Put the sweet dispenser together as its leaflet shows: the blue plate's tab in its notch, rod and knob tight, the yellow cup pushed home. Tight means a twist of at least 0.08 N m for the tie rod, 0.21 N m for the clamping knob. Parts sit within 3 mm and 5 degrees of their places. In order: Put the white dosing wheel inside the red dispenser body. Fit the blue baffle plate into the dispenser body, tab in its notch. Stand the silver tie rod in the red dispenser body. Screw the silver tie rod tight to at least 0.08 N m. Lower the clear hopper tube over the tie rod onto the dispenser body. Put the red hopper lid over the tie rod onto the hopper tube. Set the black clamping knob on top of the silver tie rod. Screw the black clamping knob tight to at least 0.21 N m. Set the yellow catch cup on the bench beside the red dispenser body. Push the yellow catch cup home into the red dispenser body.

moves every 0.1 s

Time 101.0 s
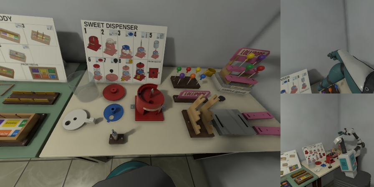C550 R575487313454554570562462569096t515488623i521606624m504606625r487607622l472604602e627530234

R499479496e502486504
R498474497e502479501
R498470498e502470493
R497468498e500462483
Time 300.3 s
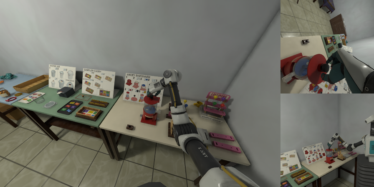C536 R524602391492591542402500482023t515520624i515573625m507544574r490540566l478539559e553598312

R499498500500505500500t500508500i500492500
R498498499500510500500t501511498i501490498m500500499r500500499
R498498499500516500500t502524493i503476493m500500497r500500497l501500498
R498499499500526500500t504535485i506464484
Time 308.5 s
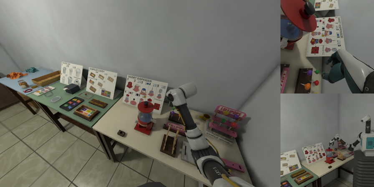C536 R563610381534591523446499584017t515524625i515569625m506543574r490540566l478539560e572613291

R560525494500519500500
R561525497499520500500
R561526499499520500500
R560526501500519499500
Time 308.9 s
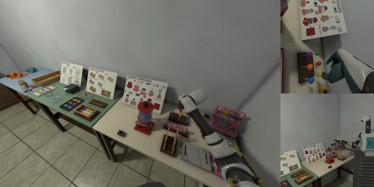C536 R588621380538592512471500596017t515524625i515569625m506543574r490540566l478539560e592607281

R560526503500519499500
R559526506500518499500
R559527509500518500500
R558528512501516500500
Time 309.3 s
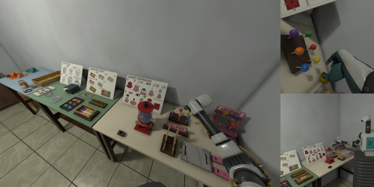C536 R609631382540592503492500600017t515524625i515569625m506543574r490540566l478539560e597603279

R557528514501515499500
R551528515500512499500
R542527514500509499500
R526524510500505499500
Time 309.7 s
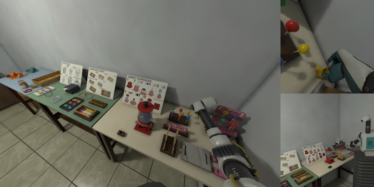C536 R632644388540592495511500599017t515524625i515569625m506543574r490540566l478539560e591603287

R511520505
R501511501
R498503500501500500500
hold
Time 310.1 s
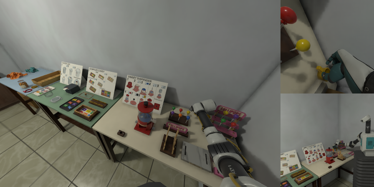C536 R633648389540591495512500599017t515524625i515569625m506543574r490540566l478539560e588603291

R498498499
hold
R500503498t500506500i500495500
R503514497500499499500
R505521497500498499500t500506500i500495500
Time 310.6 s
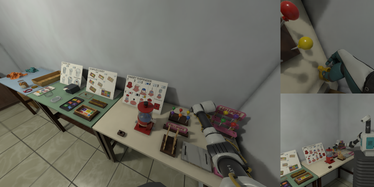C536 R634652388541591495511500599010t515529625i515565625m506543574r490540566l478539560e587604291

R506521497t500505500i500495500
R504513498t500504500i500495500
R501506498t500505500i501494500
Rt500505500i501494500
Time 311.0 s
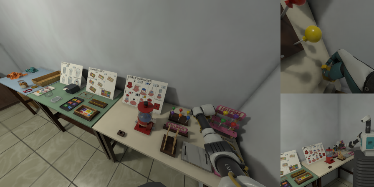C536 R636658388541591496510500599003t515533625i516560626m506543574r490540566l478539560e585604292

Rt500502499i500498499
Rt501508497i501492497m500500499r500500499l501500499
Rt501514495i502486495m500500497r500500497l501500497
Rt502518494i503483494
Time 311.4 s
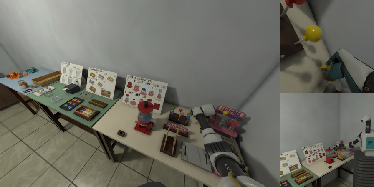C536 R636658388541591496510500599002t515534624i516559625m506544573r490540565l479539558e585604292

Rt502517494m500500497r500500497l501500497
Rm500500497r500500497l501500497
Rt502517494m500500497r500500497
Rm500500497r500500497l500500498
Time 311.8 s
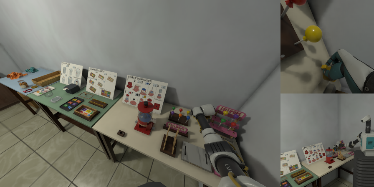C536 R636658388541591496510500599001t515535624i516558625m506544569r490540561l479539554e585604292

Rm500500497r500500497l500500498
hold
Rm500500497r500501498l500501498
hold
R500497499
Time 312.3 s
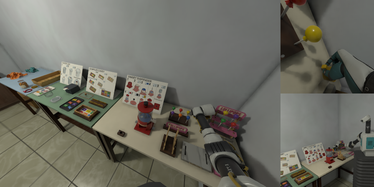C536 R636658388541591496510500599001t515535624i516558625m507544565r490541558l479540552e585604292

Rm500501498r499501499l500501499
hold
hold
R499487498r500501499l500501500
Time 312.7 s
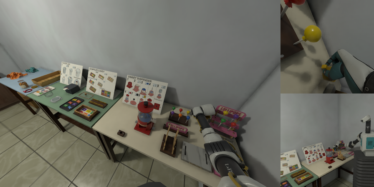C536 R636657388541591496510500599002t515535624i516558625m507545563r490541557l478541551e585604292

R499476498
R499468499
R498466500
R491466507
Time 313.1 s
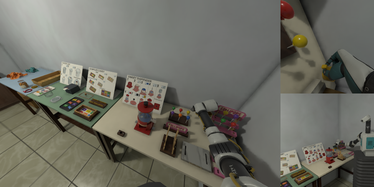C536 R636648388541591496510500599002t515535624i516558625m507545563r490542556l478542551e589602290

R483465514
R469461519
R459456518
R453453507
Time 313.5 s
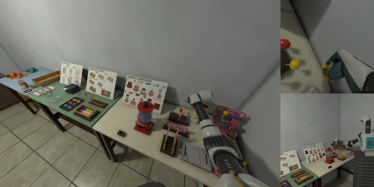C536 R623631396541591496510500599002t515535624i516558625m507545563r490542556l478542551e584600296

R453453493
R457457477
R462461469
R471469471
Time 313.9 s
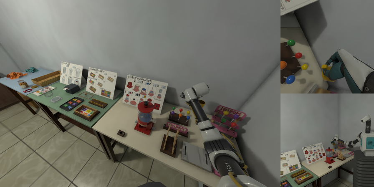C536 R609617389541591497510499599002t515535624i516558625m507545563r490542556l478542551e585603293

R479478479
R488488488
hold
hold
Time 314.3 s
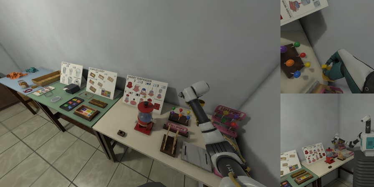C536 R603611384541591496510500599002t515535624i516558625m507545563r490542556l478542551e586604291

hold
hold
B500501499
B501506496
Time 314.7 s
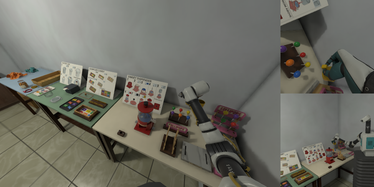C536 R603611384541591496510500599002t515535624i516558625m507545563r490542556l478542551e586603291

B502513492
B503520488
B504527484
B505533480
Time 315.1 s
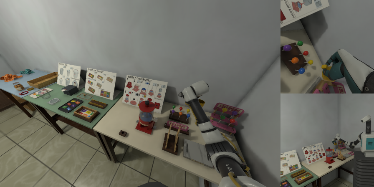C536 R602611384541591496510500599002t515535624i516558625m507545563r490542556l478542551e586604292

B505539476
Rt503517494r500501499 B506545472
B508549469
B509554467
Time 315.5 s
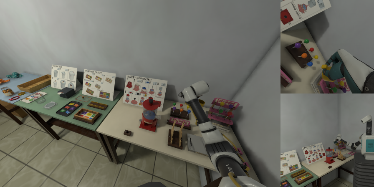C536 R603611384541591496510500599002t516535624i516558625m507545563r490543556l478542551e587604294

B509559464
B510562462
B511565460
B511567458
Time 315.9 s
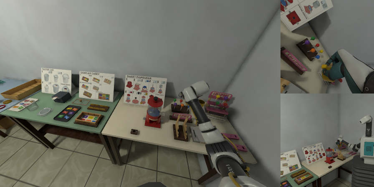C536 R603611384541591496510500599002t516535624i516558625m507545563r490543556l478542551e588604294

B512568457
B512571456
B512571456
B512572456
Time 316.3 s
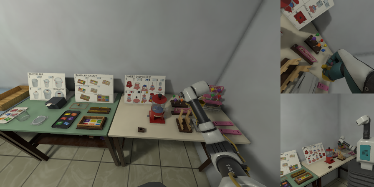C536 R603611384541591496510500599002t516535624i516558625m507545563r490543556l478542551e586604292

B512570456
B511569457
B511567458
B511565460
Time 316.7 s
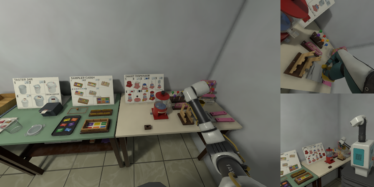C536 R603611384541591496510500599002t516535624i516558625m507545563r490543556l478542551e589603294

B510561463
B509557465
B508552467
B507548470
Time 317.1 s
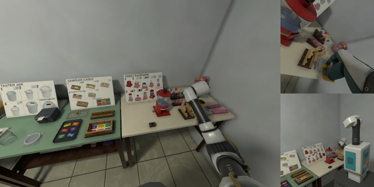C536 R604611384541591496510500599002t516535624i516558625m507545563r490543556l478542551e589603293

B506542474
B506536478
B505530481
B503524485
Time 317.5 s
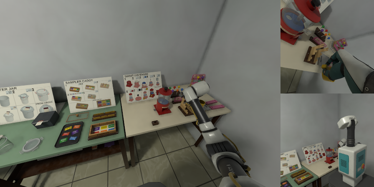C536 R604611384541591496510500599002t516535624i516558625m507545563r490543556l478542551e588603292

B502518489
B502511493
hold
hold
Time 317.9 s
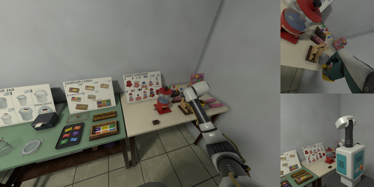C536 R604611384541591496510500599002t516535624i516558625m507545563r490543556l478542551e587603292

hold
hold
hold
R488506496500491500500
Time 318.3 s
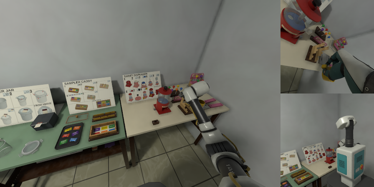C536 R603611384541591496509500600002t516535624i516558625m507545563r490543556l478542551e586603291

R481516495500481500500
R476523493500472500500
R475523493500468500500
R475522493500465500500
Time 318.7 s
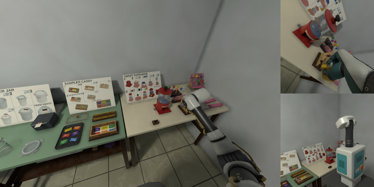C536 R594621383540591511472501596002t516535624i516558625m507545563r490543556l478542551e594604282

R477520494500464501500
R478518494500463501500
R479518494500463501500
R480518495501463501500
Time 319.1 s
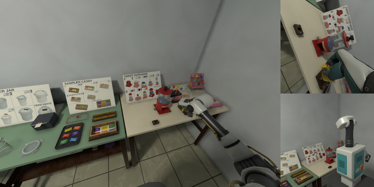C536 R586628381531591527434501575002t516535624i516558625m507545563r490543556l478542551e603598275

R481518495500463501500
R482518496500464501500
R481518496500464501500
R481520496500464501500
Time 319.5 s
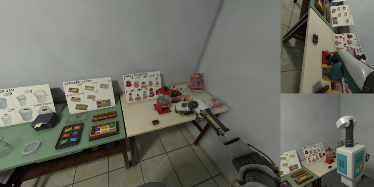C536 R577637380512591539404500529002t516535624i516558625m507545563r490543556l478542551e603598277

R480522496500464500500
R479526496500464500500
R479529497500466500500
R484527497500475500500
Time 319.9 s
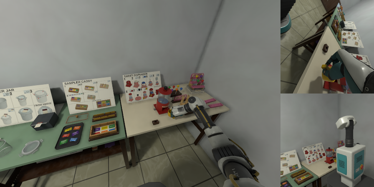C536 R569648379493591540401500483002t516535624i516558625m507545563r490543556l478542551e591603287

R491523498500485500500
R498513498
hold
hold
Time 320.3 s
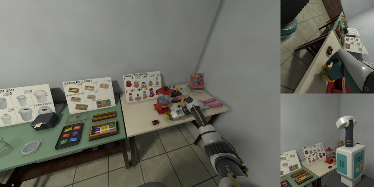C536 R568653379489591539403499474002t516535624i516558625m507545563r490543556l478542551e585605291

hold
R499498499
R499500499
R499503499
R499505499
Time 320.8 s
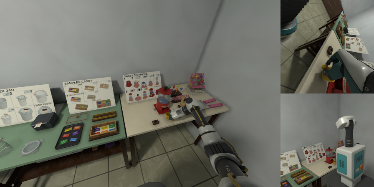C536 R568654379489592539403500475002t516535624i516558625m507545563r490543556l478542551e585605291

R499506499
R499505499
Rt502516494i503483493
hold
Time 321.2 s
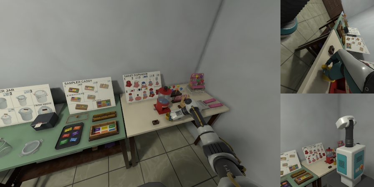C536 R568657379489591539403500475002t516535624i516558625m507545563r490543556l478542551e583606291

hold
R499497498t501509498i501491497
Rt500501500i499500500
R500496498t500498500i499503500
